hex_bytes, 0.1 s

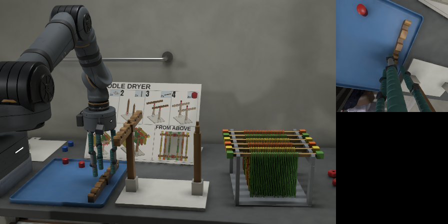R -219 529 1273, 0 100 0, 63 0 78, 50. Base. Camera 581, -1 26 97, 100 2 0

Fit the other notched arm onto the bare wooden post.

8007FF8488008008009CC800800800
